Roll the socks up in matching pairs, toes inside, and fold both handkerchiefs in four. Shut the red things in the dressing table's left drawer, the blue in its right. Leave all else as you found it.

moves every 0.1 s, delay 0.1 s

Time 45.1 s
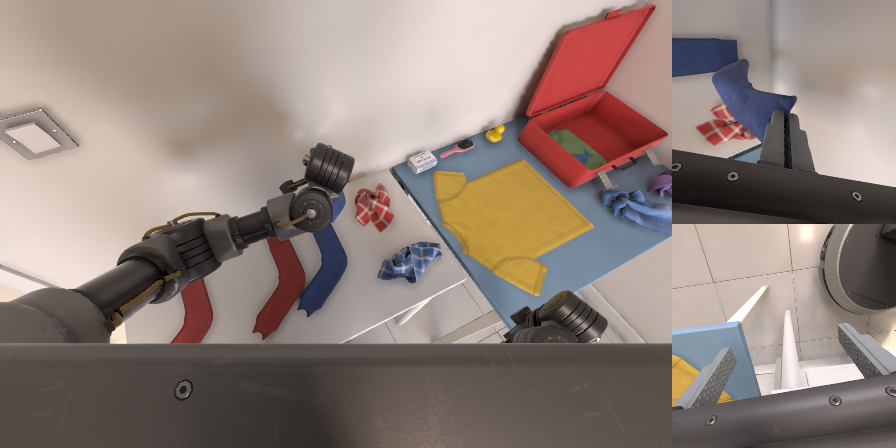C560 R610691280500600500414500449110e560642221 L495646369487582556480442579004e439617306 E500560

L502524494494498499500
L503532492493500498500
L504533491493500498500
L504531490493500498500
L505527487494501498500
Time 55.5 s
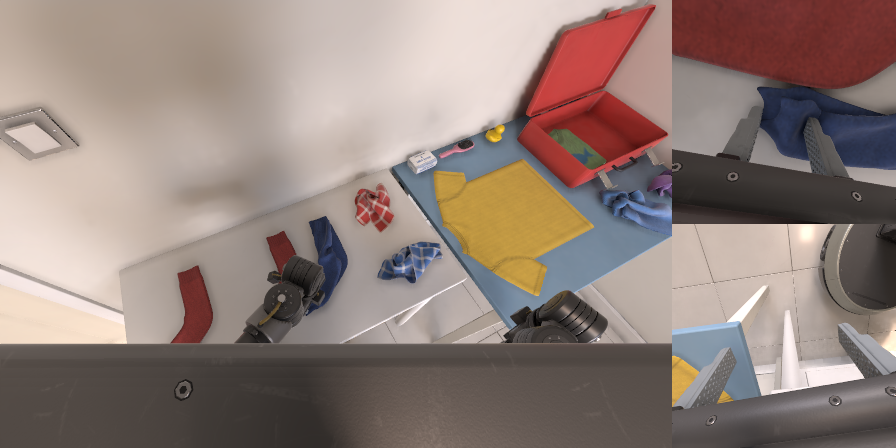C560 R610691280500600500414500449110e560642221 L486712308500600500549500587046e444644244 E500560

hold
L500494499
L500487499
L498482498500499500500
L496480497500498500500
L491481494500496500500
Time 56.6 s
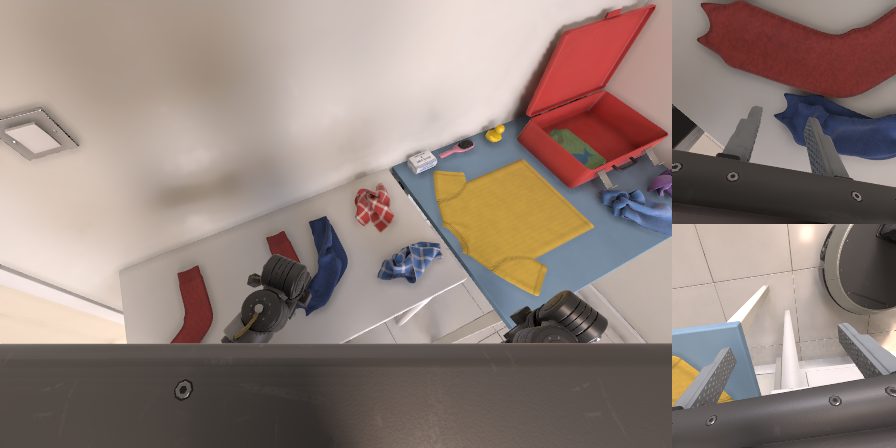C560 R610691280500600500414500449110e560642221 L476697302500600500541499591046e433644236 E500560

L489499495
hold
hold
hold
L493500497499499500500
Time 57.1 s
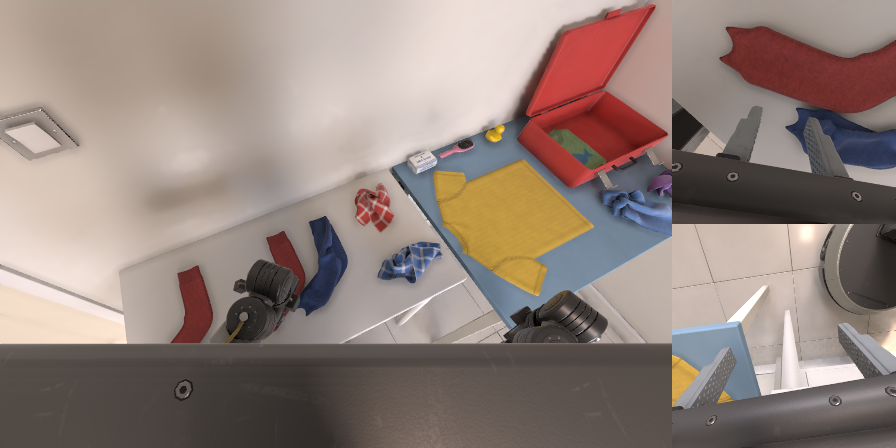C560 R610691280500600500414500449110e560642221 L472697300500600500540500592046e432644234 E500560

L485501493499498500500
L479504489500497500500
L476507487500496501500
L477509489500496501500
L480512491500496500500
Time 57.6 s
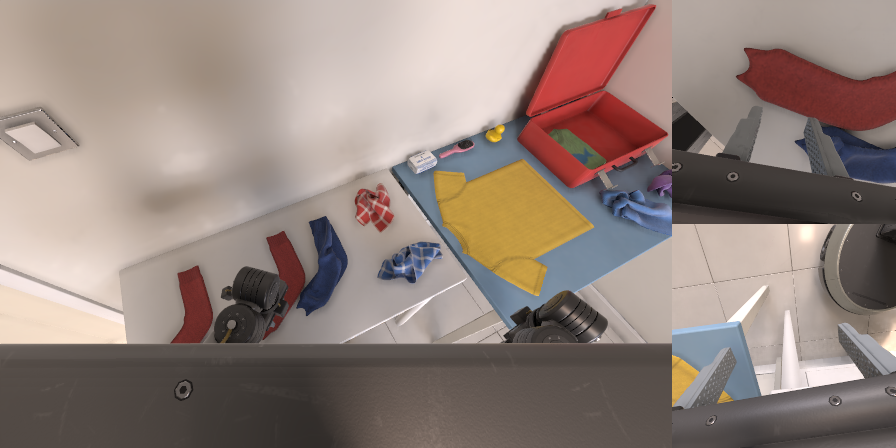C560 R610691280500600500414500449110e560642221 L462700295500600500534501594046e429643226 E500560

L486517493500497500500
L490520495500497501500
L494519497500497501500
L497516498500498500500
L499510499
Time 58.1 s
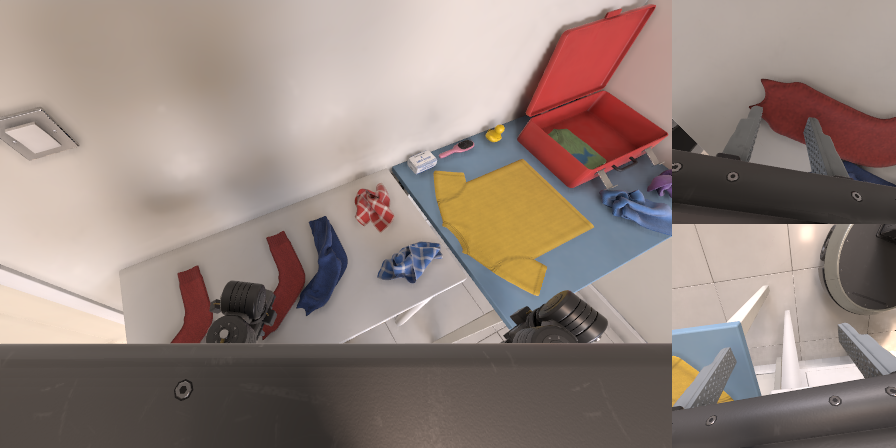C560 R610691280500600500414500449110e560642221 L457708292499600499529501596046e433642221 E500560

hold
L500500500
hold
hold
L500502500
L500504500
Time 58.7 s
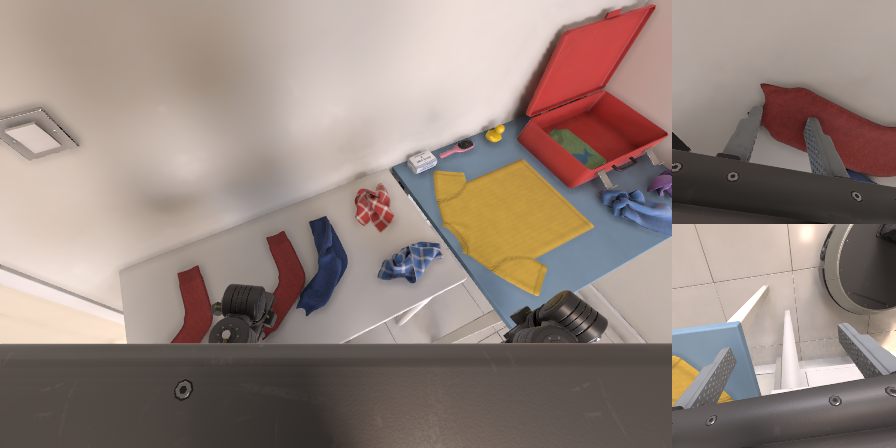C560 R610691280500600500414500449110e560642221 L457710292500600499529501596046e433642220 E500560

L500505500
L500505500
L500505500
L500505500
L500505500
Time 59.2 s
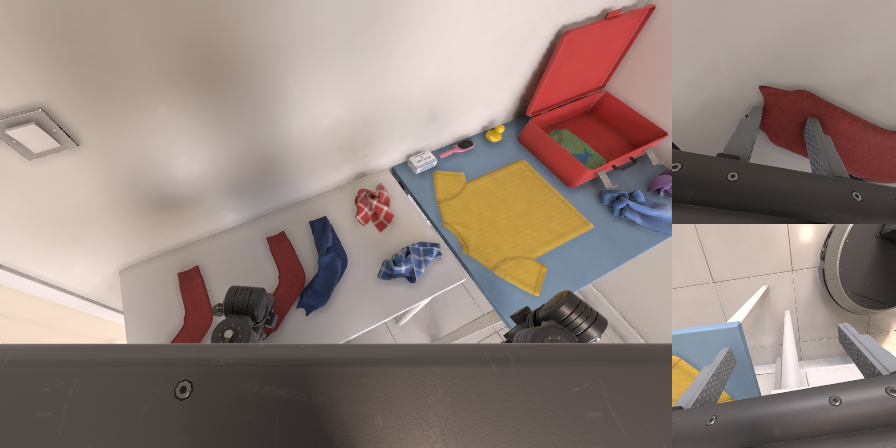C560 R610691280500600500414500449110e560642221 L457713293500600500529501596046e435642221 E500560

L500500500
hold
hold
hold
hold
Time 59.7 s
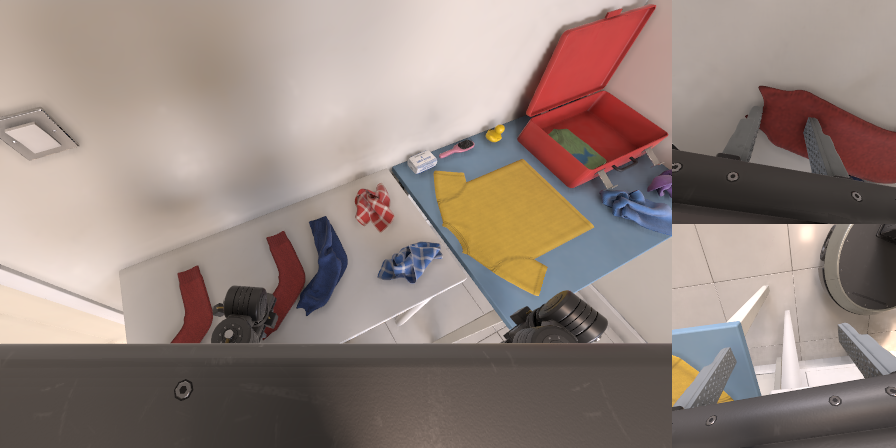C560 R610691280500600500414500449110e560642221 L457713292500600499529501596046e435642220 E500560

hold
hold
L499501500
L499502500
hold
L500502500500500500495
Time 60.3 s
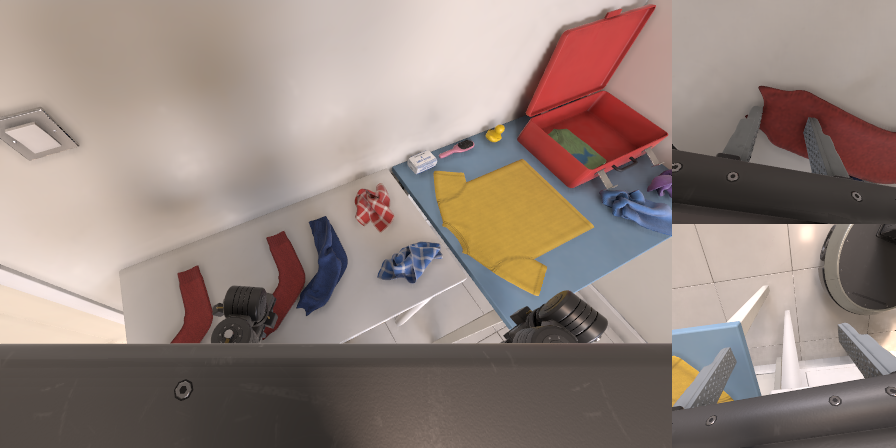C560 R610691280500600500414500449110e560642221 L457713293500600500529500596046e435642221 E500560

hold
hold
hold
L500503499
hold
L500502499499500500495
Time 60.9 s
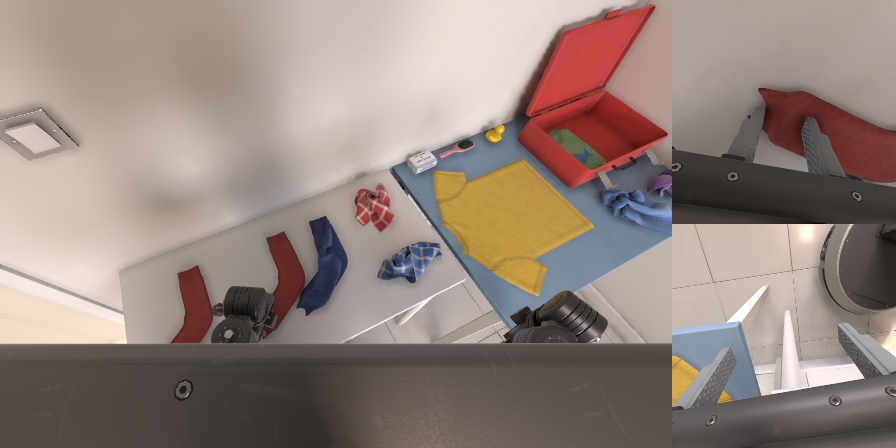C560 R610691280500600500414500449110e560642221 L457713293500600500529500596041e435642220 E500560

hold
L500503499499500500495
hold
L500502499500500500497
hold
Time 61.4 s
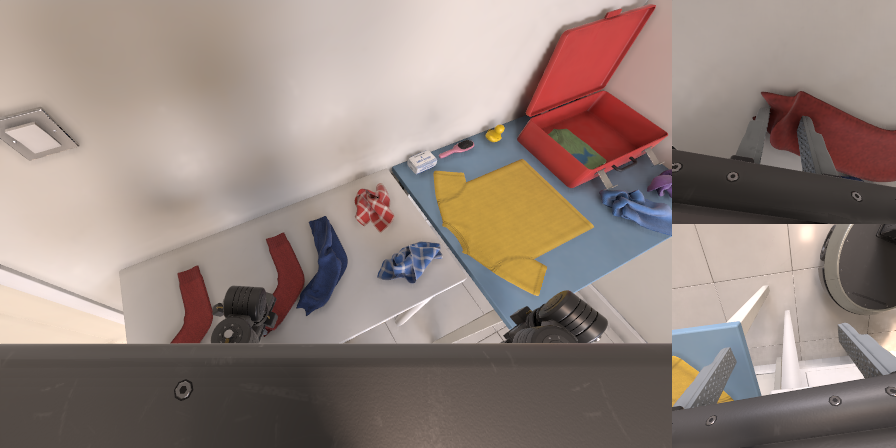C560 R610691280500600500414500449110e560642221 L457713293500600500529500596029e435642220 E500560

L500503499499500501497
hold
L499502499499500500495
hold
L500503499499500500497
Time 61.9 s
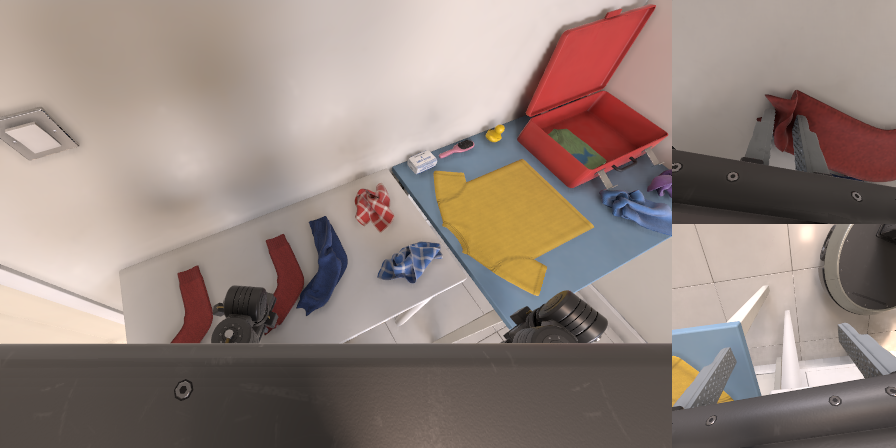C560 R610691280500600500414500449110e560642221 L457713293500600500529500596021e435642220 E500560

hold
L500502498500500500497
hold
L500503499499500500495
hold
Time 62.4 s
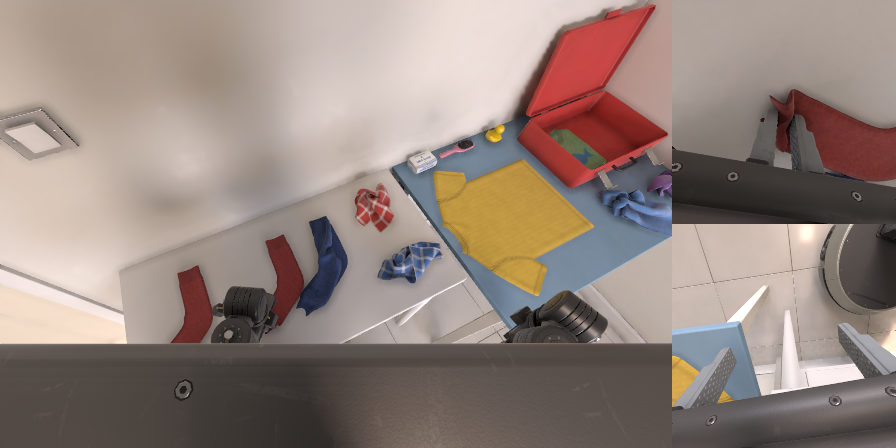C560 R610691280500600500414500449110e560642221 L457713293500600500529500596011e435642220 E500560

L499502499499500500497
hold
L500503499500500500495
hold
hold
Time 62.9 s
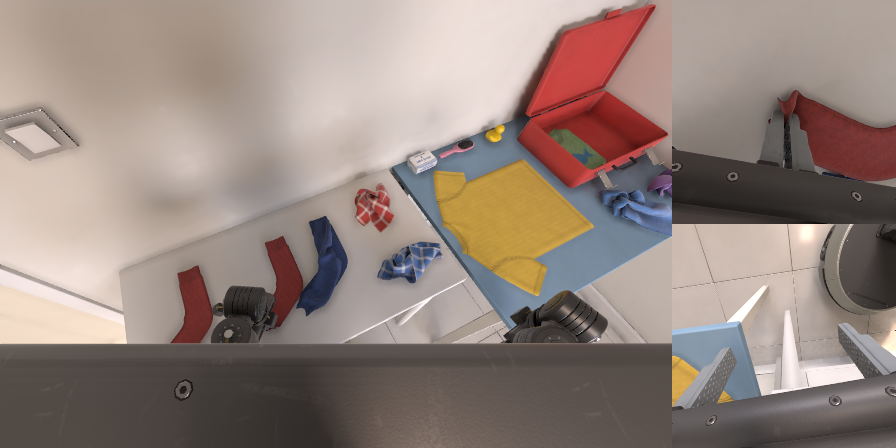C560 R610691280500600500414500449110e560642221 L457713293500600500530500596004e435642220 E500560

hold
L500502499
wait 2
L499495501
L499487503
L499478509
L499473512501499500500
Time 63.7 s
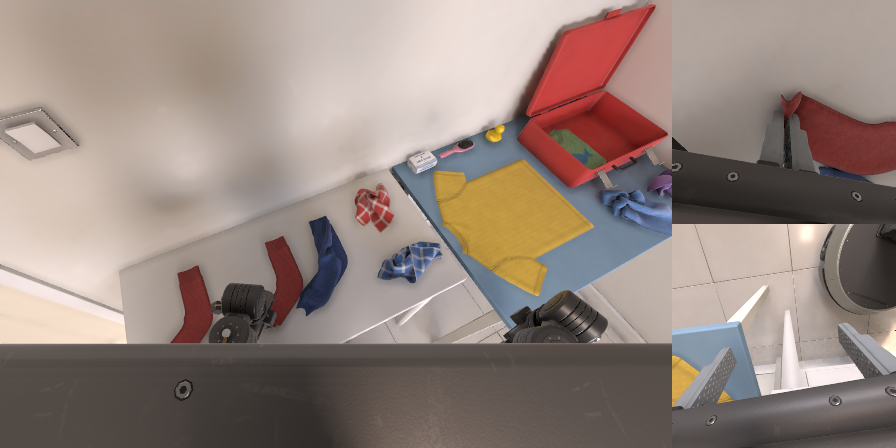C560 R610691280500600500414500449110e560642221 L456706295500600500529500596004e433643222 E500560

L499472518504497500500
L499473522508495500500
L499474525510494499500
L500475526510494499500
L501475526509495499500
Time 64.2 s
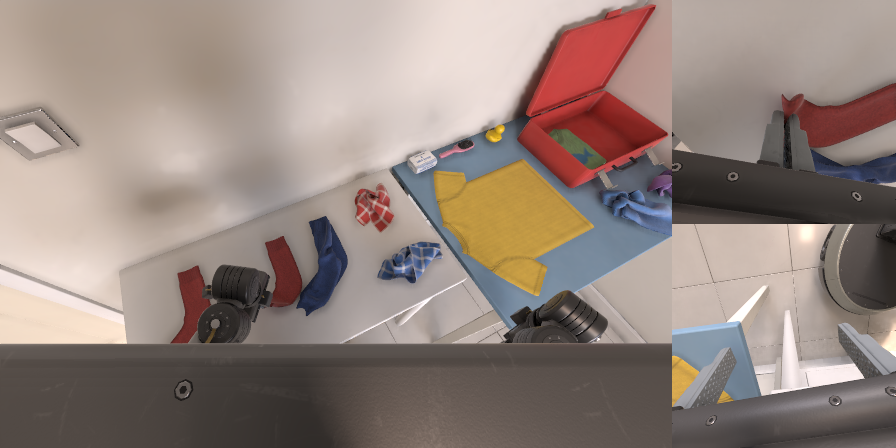C560 R610691280500600500414500449110e560642221 L456692307500599515520485597004e426643228 E500560

L500475526509496499500
L501475525509497499500
L501474525509498499500
L501473524508498498500
L501473524508498498500
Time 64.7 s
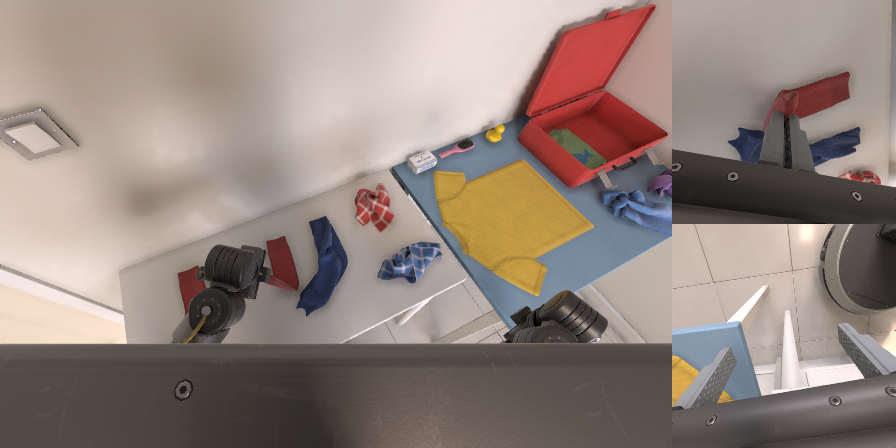C560 R610691280500600500414500449110e560642221 L457678321501595530515470594004e420642238 E500560

L501473524509498499500
L501473523509498499500
L501473523508498499500
L501473522508499499500
L500471522508499499500
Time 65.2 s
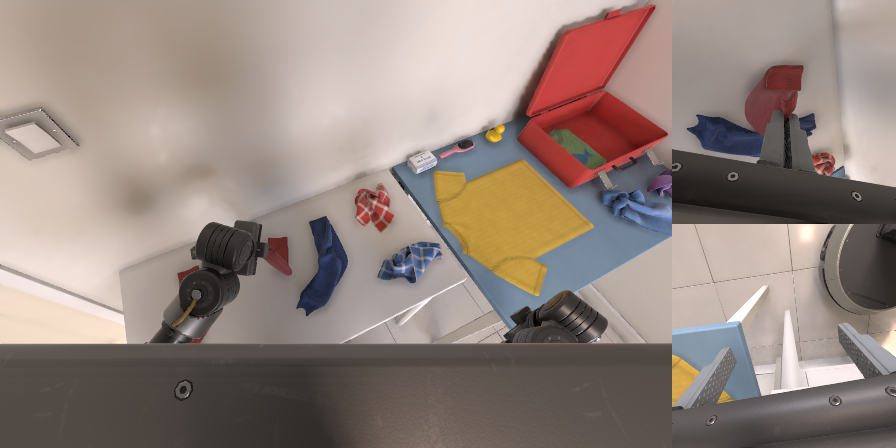C560 R610691280500600500414500449110e560642221 L457665332501590543512457589004e414641249 E500560

L501471521508499498500
L501471521508499499500
L501471520508500499500
L500470520508500499500
L500470520508499499500
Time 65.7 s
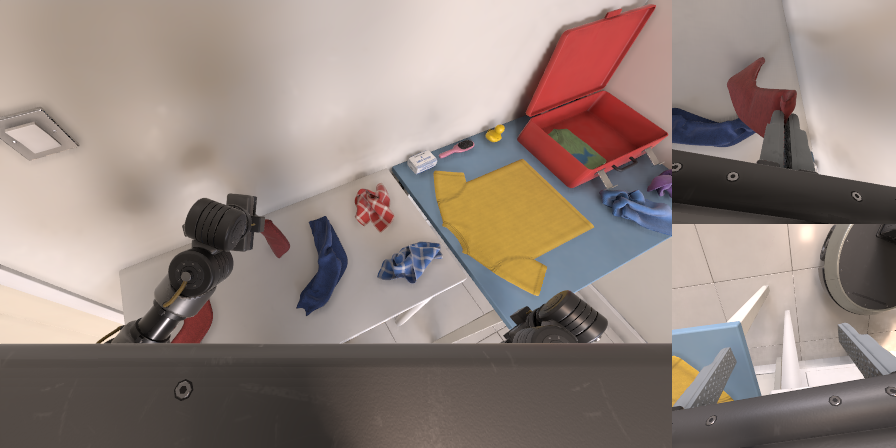C560 R610691280500600500414500449110e560642221 L458649343503583556510444582004e413638259 E500560

L500470519508499500500
L500469519508500499500
L500469518508500499500
L501470517508499499500
L500475514507499499500
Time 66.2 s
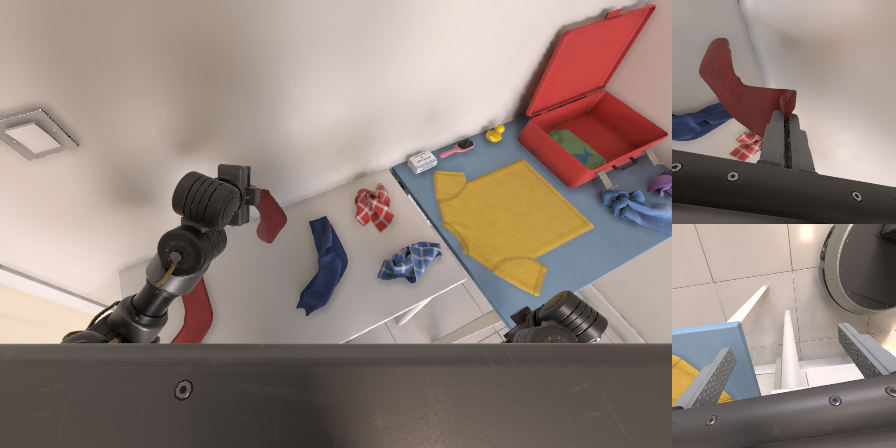C560 R610691280500600500414500449110e560642221 L458631353503573568508432573004e410635270 E500560

L500482510505500499500
L500490506
hold
hold
hold
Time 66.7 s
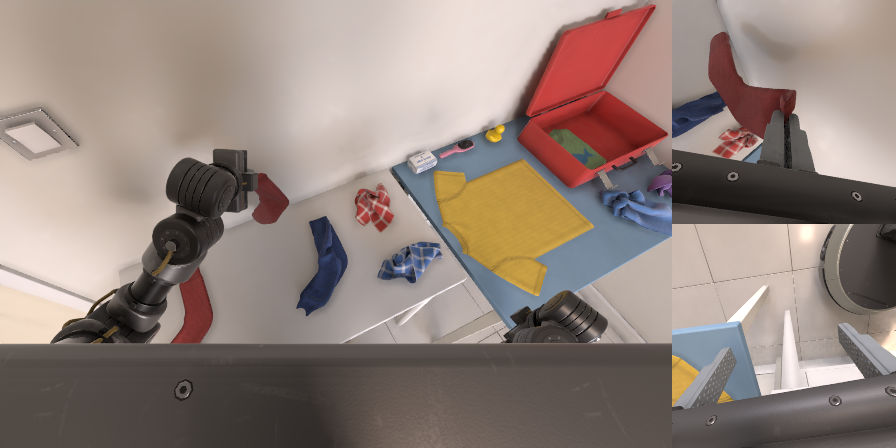C560 R610691280500600500414500449110e560642221 L458628355504571570507430571004e411634273 E500560

hold
hold
hold
hold
hold
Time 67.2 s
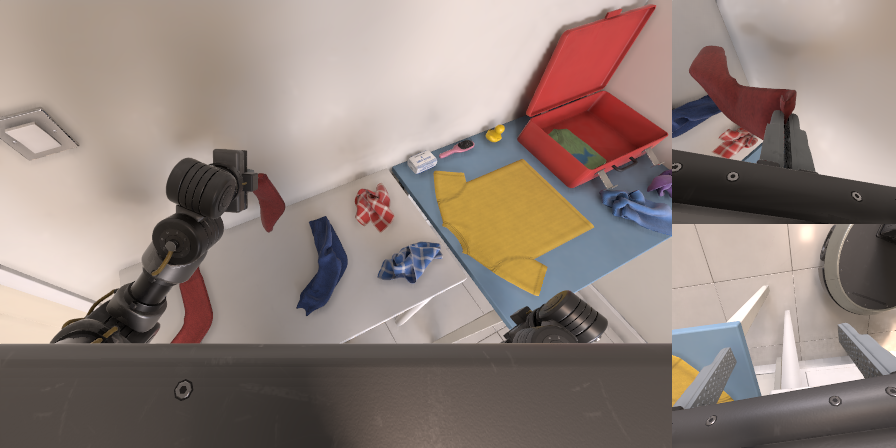C560 R610691280500600500414500449110e560642221 L458628355504571570507430571004e411634273 E500560

hold
B500500506
B500500519
L499500499 B500500534
R499499501 L498500499 B500500548
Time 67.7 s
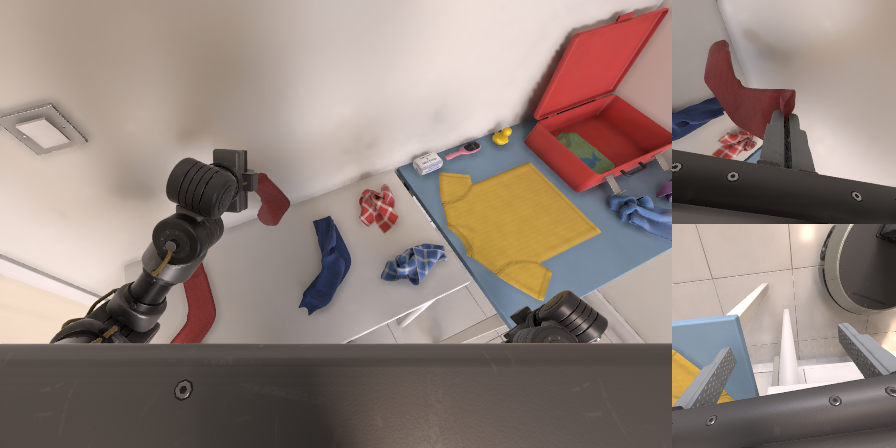C560 R610691280500600500414500449110e560642221 L457628355503571570507430571004e410634273 E500560

B500500558
R499500501 B500500566
L499499500 B500500570
R500500500 B500500571
L500500499500499500500 B500500567
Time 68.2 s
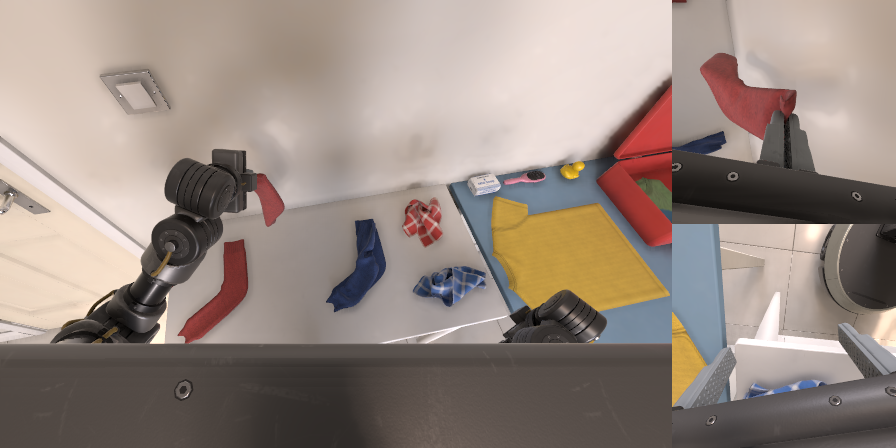C560 R610691280500600500414500449110e560642221 L457628355504571570507430571004e411634272 E500560

B500500561
B500500552
B500500540
R501500499 B500500525
L502499501 B500500511
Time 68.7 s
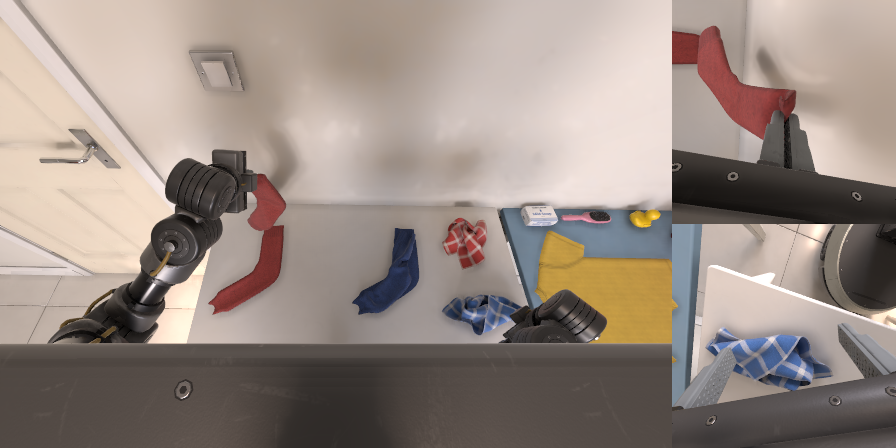C560 R610691280500600500414500449110e561642221 L457628355503571570507430571004e411633273 E500560

R501500499 L502500501
hold
L500500500
hold
hold
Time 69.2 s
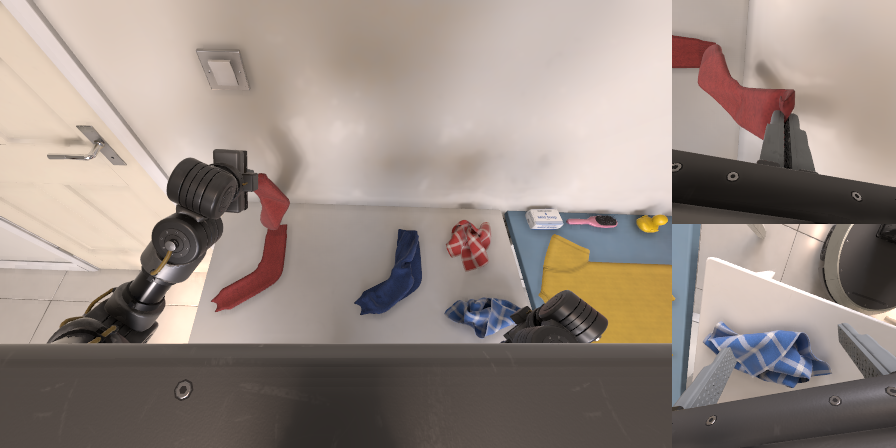C560 R610691280500600500414500449110e560642221 L458628355503571570507430571004e410633273 E500560

hold
hold
hold
hold
hold
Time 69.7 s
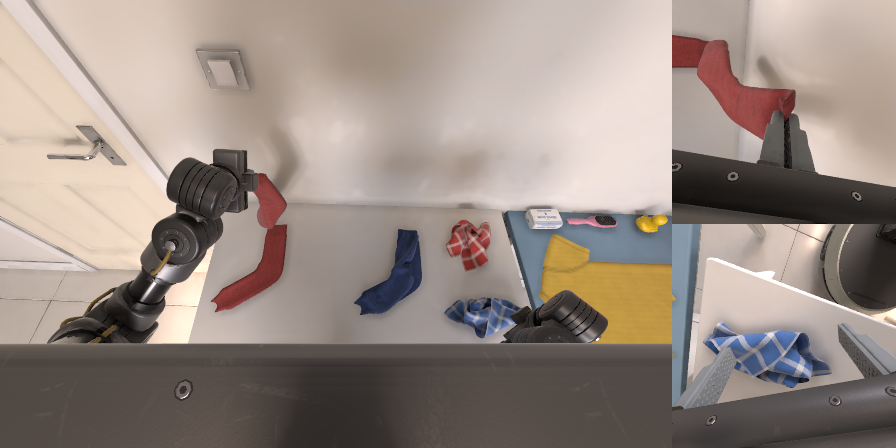C560 R610691280500600500414500449110e560642221 L458628355503571570507430571004e410633273 E500560

hold
hold
hold
hold
L501506504499501500500
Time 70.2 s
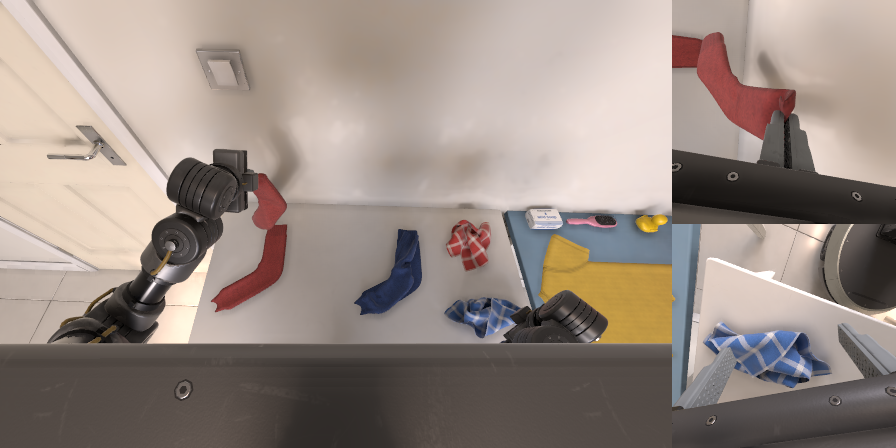C560 R610691280500600500414500449110e560642221 L458628355503571570507430571004e410633273 E500560

L502512508497503500500
L504519511495504500500
L504524513494505500500
L504526512494505500500
L503528507494505500500
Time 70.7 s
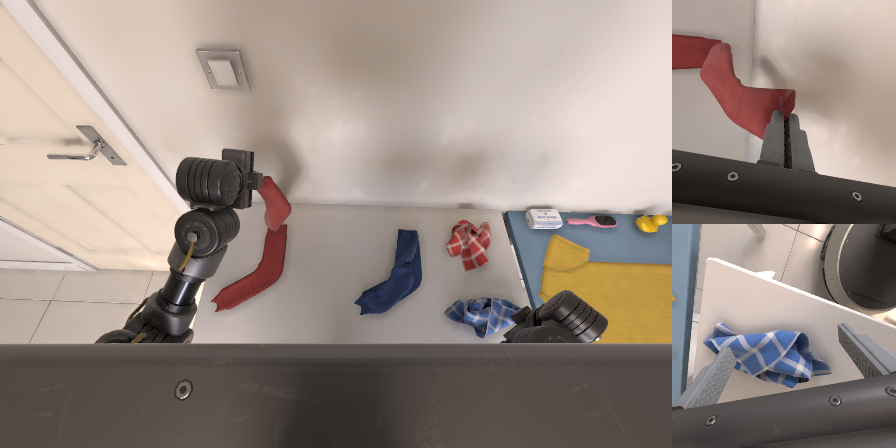C560 R610691280500600500414500449110e560642221 L459638361509577563512436576004e431640268 E500560

L501528502494504500500
L501530498493503501500
L501529496493502502500
L500530494492502503500
L500530492492502502500
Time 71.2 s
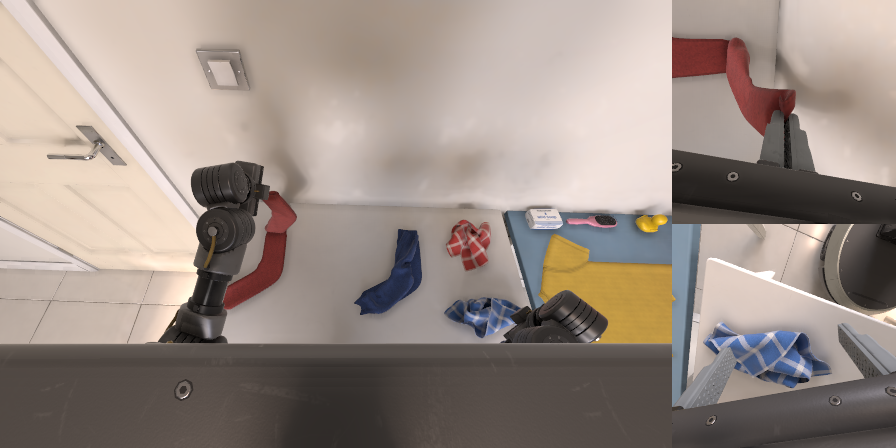C560 R610691280500600500414500449110e560642221 L460654360510585552518447583004e442641264 E500560

L499528490492501502500
L499526488493501502500
L497525485493502502500
L496524482492502501500
L495522480492502501500
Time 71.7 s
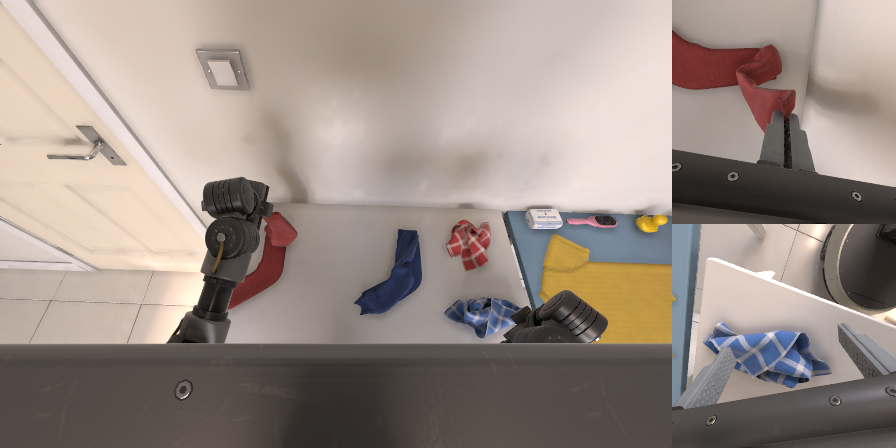C560 R610691280500600500414500449110e560642221 L459669352509592538523461589004e443642259 E500560

L495517482494501502500
L496512486496501501500
L497506492
L500502497499500500500
hold
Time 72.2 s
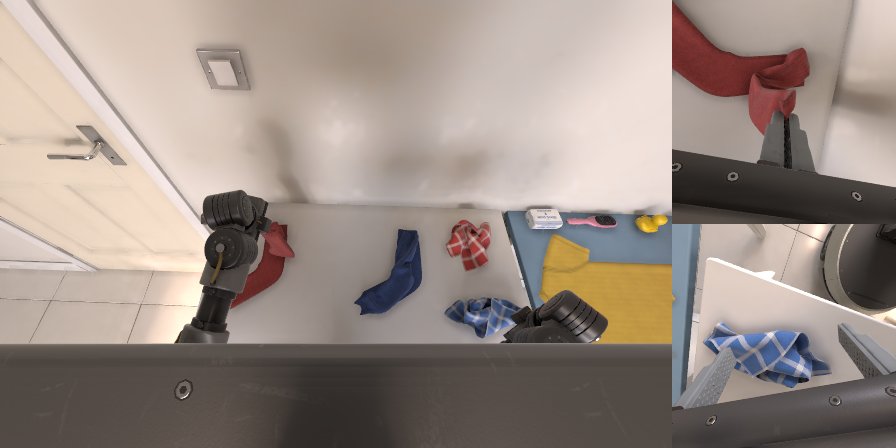C560 R610691280500600500414500449110e560642221 L457674347508594533525466591004e442643256 E500560

hold
hold
hold
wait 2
L498502496498502501500
L496505491497505501500
